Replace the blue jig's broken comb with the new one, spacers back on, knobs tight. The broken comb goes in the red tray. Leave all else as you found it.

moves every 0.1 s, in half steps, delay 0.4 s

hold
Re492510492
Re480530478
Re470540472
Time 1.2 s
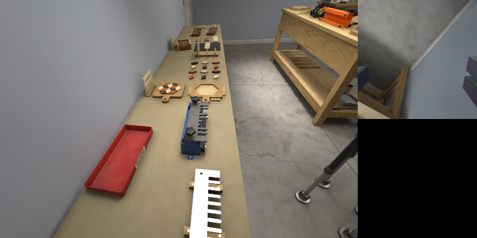C540 R654568293500600500550500413120e734543270

hold
Re490514491
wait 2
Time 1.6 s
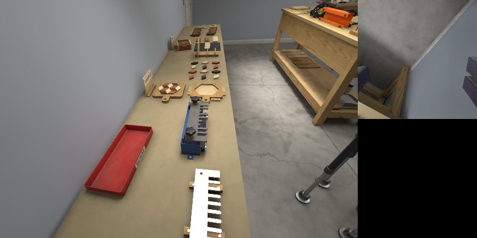C540 R654568293500600500550500413120e732546268

hold
hold
B501499500
B505496499
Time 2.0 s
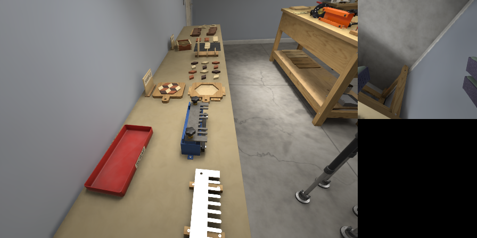C540 R654568293500600500550500413120e729550265

B511491497
B519485495
B526479494
B533473492
B538469491
B544465489
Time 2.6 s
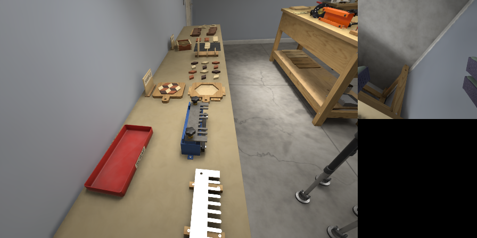C540 R652568293500600500549500413120e726550266

B548461488
B550458488
B554455487
B555455486
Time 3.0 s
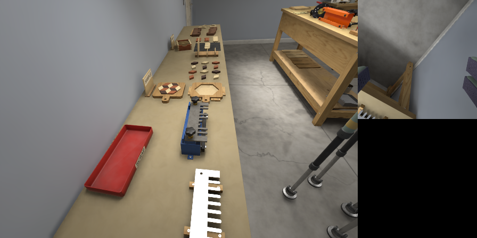C540 R634568298500600500548500412120e708550269

B557454486
B555455487
B553456487
B551457487
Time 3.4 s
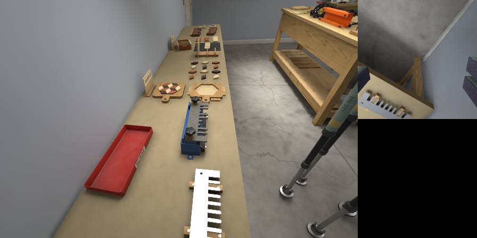C540 R606568307500600500545500410120e679550276

B550459487
B547462489
B542466490
B536471491
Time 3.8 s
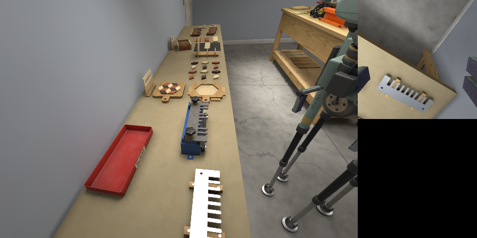C540 R574568319500600500541500409120e646550284

B530476492
B523481494
B516487496
B509493498
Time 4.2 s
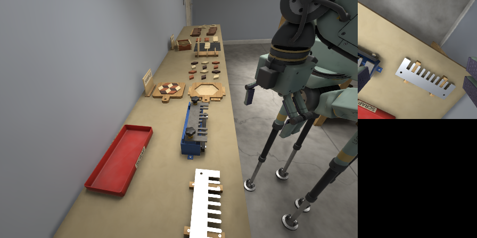C540 R548568329500600500538500408120e618550292

hold
hold
hold
hold
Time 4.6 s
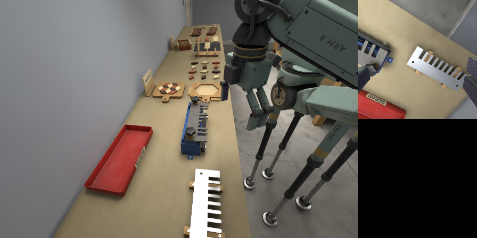C540 R534568335500600500536500407120e604550297

hold
hold
R493506525499496503500e507476512
R488512553497488503500e502462519
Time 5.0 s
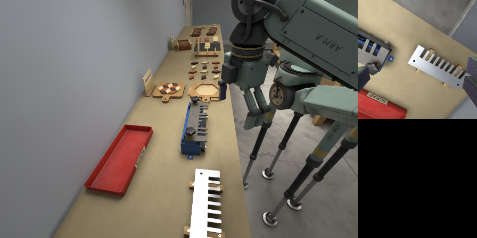C540 R533568335500600500536500407120e603550297

R482516582496480506500e490454522
R478518595500474509500e477458521
R476520596501470513500e466468517
R479520590502466514500e450492505
R482518582505464515500e437510497
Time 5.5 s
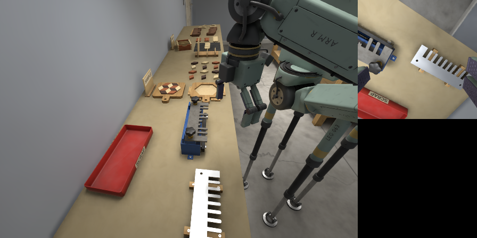C540 R532569340499600499540500408120e603546299

R482516573506464515500e435516496
R484514568508466514500e445508500
R485512566509466516500e451504504
R484512564511466515500e448508505
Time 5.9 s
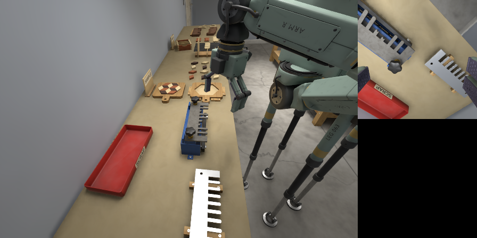C540 R528573359491600497558502418120e596539303

R484512564513466514500e436518504
R483514566516466512500e429522507
R483514571518468512500e426520511
R482516578520468511500e418520518
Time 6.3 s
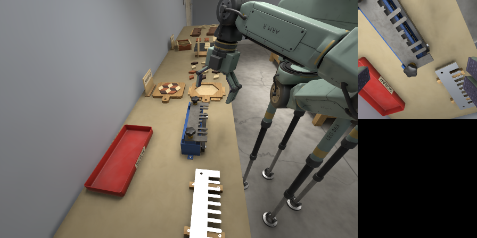C540 R524576374482598498575513436120e584541303

R481516585520470511500e410520529
R478520595524472509500e400526540
R479520597522476506500e403524547
R482516582519482505500e415524546
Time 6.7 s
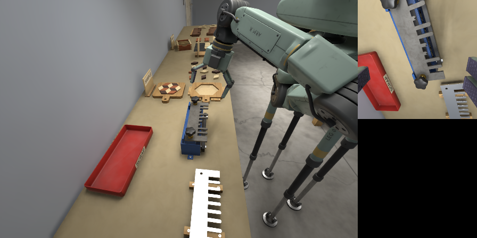C540 R521579387473596503587525457120e571544305

R487512560512490503500e447512534
R492506532507496501500
hold
hold
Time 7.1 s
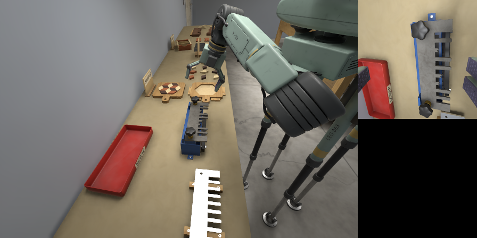C540 R517583406466594510591535479120e551548313

hold
hold
R496512502497508497460
R495524502490516493460
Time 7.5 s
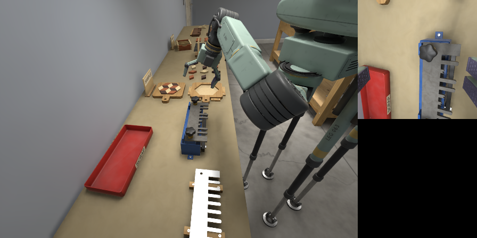C540 R515584414465593514592537486120e544549318

R493530503486524489460
R493528503485530485460
R495524502484534483460
R495522502484534483460
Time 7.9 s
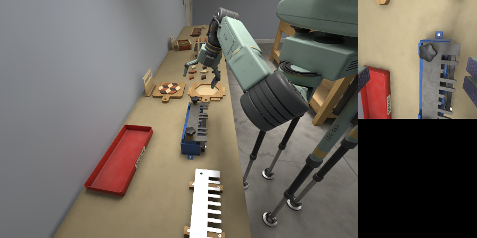C540 R515585414465593514592537484120e544550318

R496520502484534483460
R496522502486534482500
R495524502487534481500
R493526503490532482500
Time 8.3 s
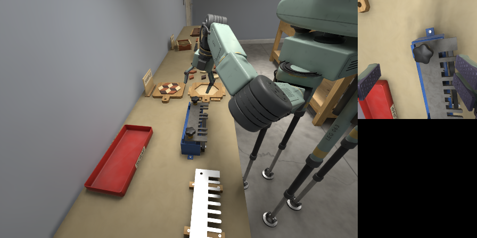C540 R514591415477597510589525462093e538553321

R493526503492526486500
R495524502495518489500
R498516501497510493500
R498506501499504498500
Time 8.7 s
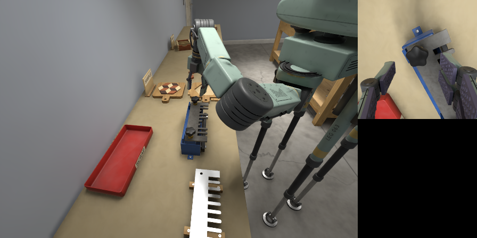C540 R513595415491600504579509440057e532556326

hold
hold
R500516500
R501532502500498500500
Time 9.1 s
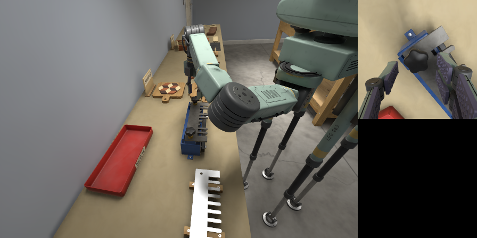C540 R512600416500600500570500429053e528560329

R500540500
R500534500
R500522500
hold
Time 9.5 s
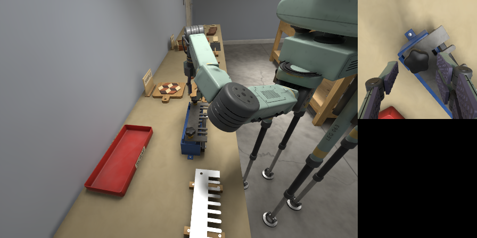C540 R511601416500600500570500429053e528560329

hold
R500500500500500500460
R500500500500500500460
R500500500500500500460
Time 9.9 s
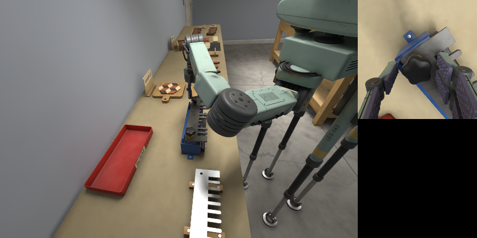C540 R512608416500600500571500429053e528563329

R500500500500500500460
R500500500500500500460
R500500500500500500490
R500500500500500500490
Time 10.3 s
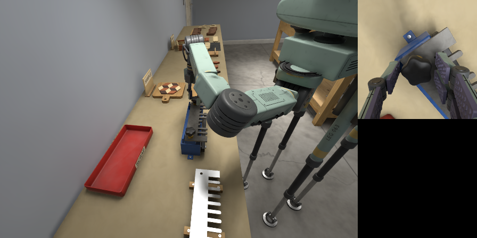C540 R512608416500600500571500429045e528564328

R500500500500500500490
hold
hold
R500500500500454500500
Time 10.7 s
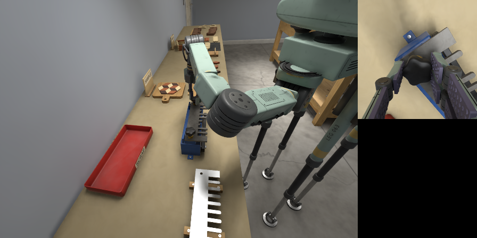C540 R512608416500600500571500429036e528564328

R500500500500408500500
R500500500500384500500
R500500500500380500500
R500500500500380500500e509480500
R500500500500380500500e504488500
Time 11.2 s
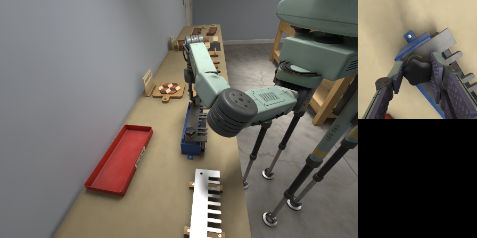C540 R512608416500600500578500437036e528562328

R500500500500382500500e498502501
R500500500500382500500e500500500
R500498500500382500500e498506501
R500498500500382500500e496506502
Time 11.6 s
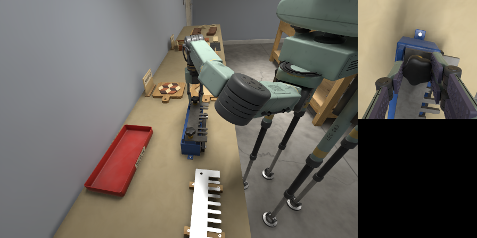C540 R511608416500600500599500514036e532554328

R500498500500380500500e500500500
R500498500500382500500e500498500
R500498500500380500500e503492501
R500498500500382500500e498504501
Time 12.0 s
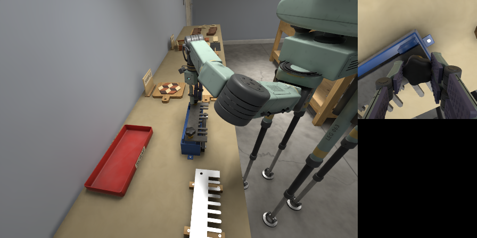C540 R511608416500600500557500582036e532554328

R500498500500382500500e503494501
R500498500500380500500e500500500
R500498500500382500500e506486499
R500498500500390500500
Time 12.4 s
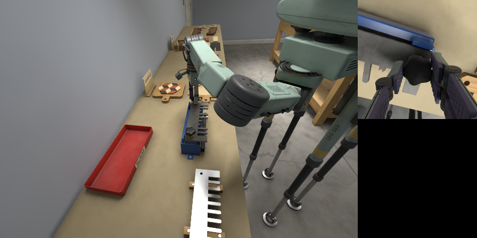C540 R511608416500600500476500597036e532554328

R500498500500430500500
R500500500500472500500
hold
hold
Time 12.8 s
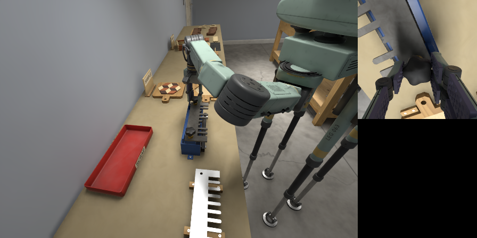C540 R511608416500600500412500547036e532553328

R500500500500500500511
hold
hold
hold
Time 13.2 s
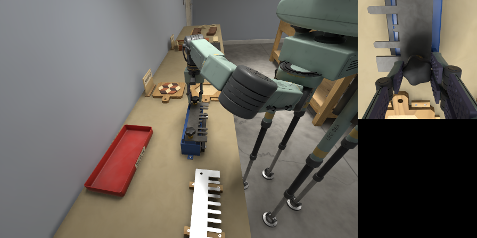C540 R511608416500600500402500517036e534549328

R500500500500508500500
R500500500500544500500
R501500502500586500500e478544499
R500500500500610500500
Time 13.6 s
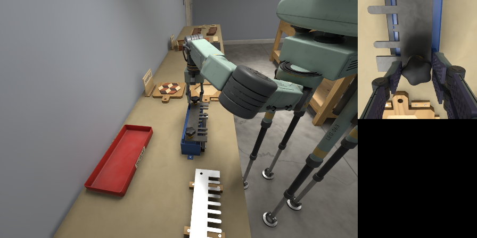C540 R511608416500600500401500517046e534549328

R500500500500616500500
R500500500500614500500e477550503
R500500500500614500500e486530504
R500500500500614500500e495512502
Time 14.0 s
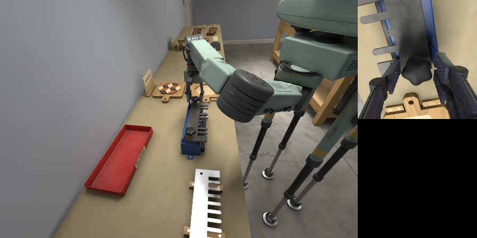C540 R511607416500600500411500545047e532553328

R500500500498616501500e495508502
R500500500500614500500e498502501
R500500500500616500500e498504501
R500500500500614500500e502496499
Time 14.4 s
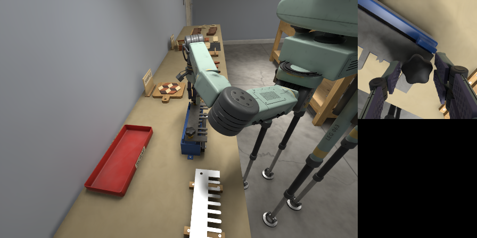C540 R511608416500600500470500595047e528562328

R500500500500614500500e500500500
R500500500500616500500e502494499
R500500500500616500500e500500500
R500500500500616500500e502496499
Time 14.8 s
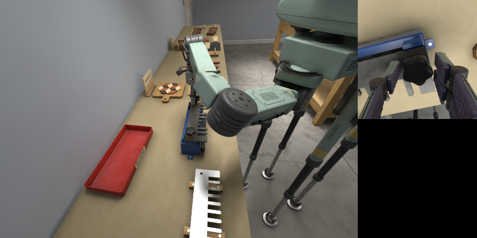C540 R511607416500600500549500587047e528563328

R500500500500614500500e499504498
R500500500500614500500e502496499
R500500500500614500500e500500500
R500500500500614500500e502496499
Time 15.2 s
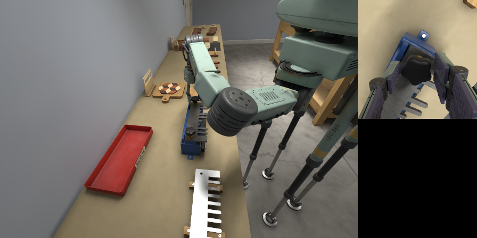C540 R512607416500600500597500525047e528563329

R500500500500614500500e499504498
R500500500500616500500e502496499
R500500500500616500500
R500500500500614500500e500500500
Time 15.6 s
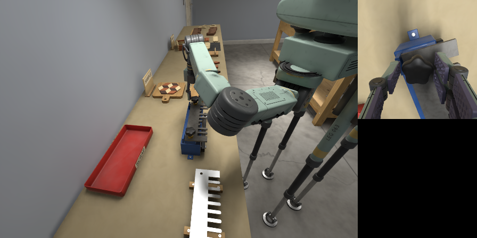C540 R511607416500600500585500447047e528562329

R500502500500614500500e498504501
R500500500500614500500e504490498
R500500500500616500500e498506501
R500500500500614500500
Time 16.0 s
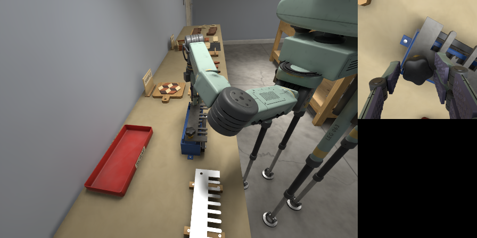C540 R511607416500600500521500402047e528563329

R500500500500608500500
R500500500500570500500
R500500500
hold
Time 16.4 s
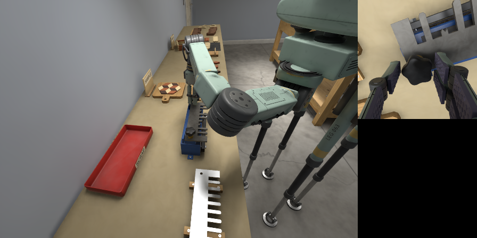C540 R511607416500600500444500417047e528563328

R500500500500500500460
R500500500500500500460
R500500500500500500460
R500500500500500500460
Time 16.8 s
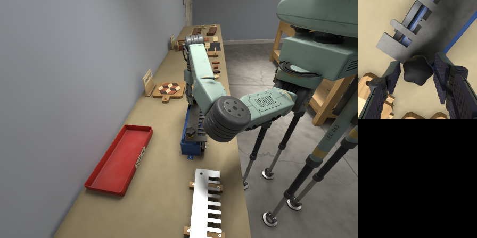C540 R512608416500600500410500456047e526569329

R500500500500500500463
hold
hold
hold
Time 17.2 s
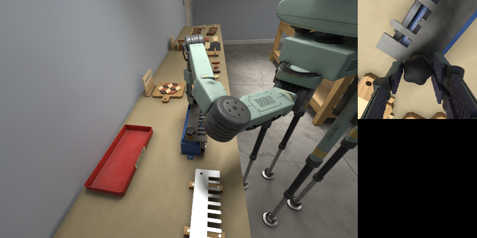C540 R511607416500600500410500456037e525569329

hold
hold
R500500500500456500500
R500500500500410500500
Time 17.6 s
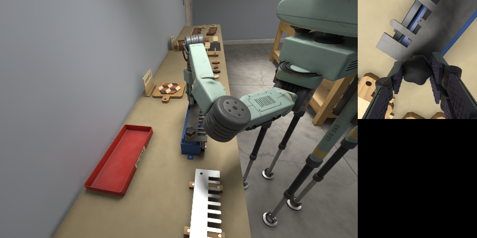C540 R511607416500600500410500456036e525569329

R500500500500386500500
R500500500500386500500e522448495
R500500500500384500500
R500500500500384500500
R500500500500386500500e513470501
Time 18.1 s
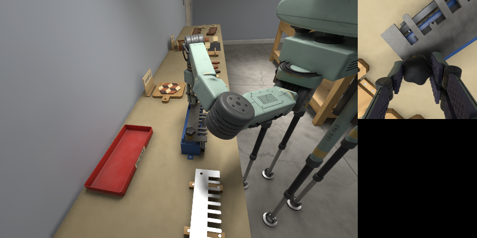C540 R511607416500600500434500425036e527566329

R500500500500384500500e507482501
R500500500500388500500e498504501
R500500500500386500500e501496502
R500500500500384500500e498504501
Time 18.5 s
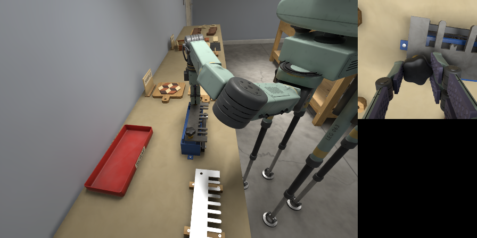C540 R511607416500600500509500400036e531556328

R500500500500384500500e503492501
R500500500500384500500e498502501
R500500500500386500500e500498500
R500500500500386500500e498504501
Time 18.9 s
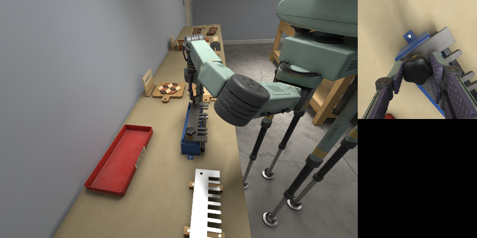C540 R512607416500600500577500436036e532554328

R500500500500384500500e503496501
R500500500500386500500e500502500
R500500500500386500500e497506499
R500500500500386500500e499502498
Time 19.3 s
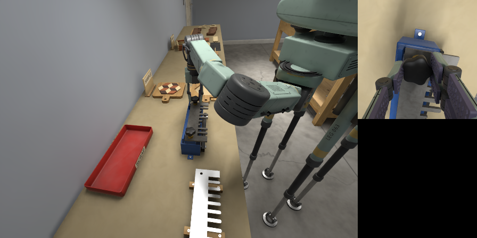C540 R512607416500600500599500512036e532554328

R500500500500384500500e500500500
R500500500500388500500e502496499
R500500500500384500500e497506499
R500500500500386500500e502496499
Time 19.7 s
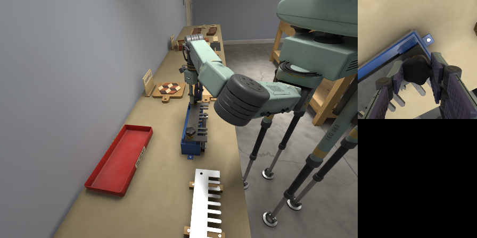C540 R511607416500600500560500580036e532554328

R500500500500386500500e500502500
R500500500500386500500e500500500
R500500500500384500500e497506499
R500500500500386500500e507486501
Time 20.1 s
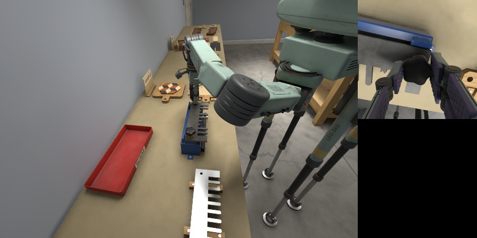C540 R511607416500600500484500599036e532554328

R500500500500392500500
R500500500500432500500
R500500500500472500500
hold
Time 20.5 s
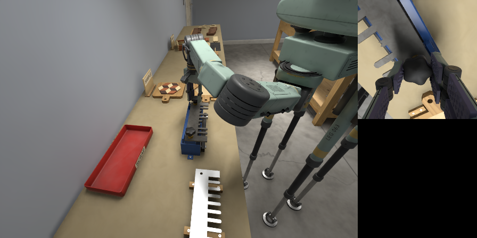C540 R511607416500600500418500557036e532554328

hold
R500500500500500500511
hold
hold
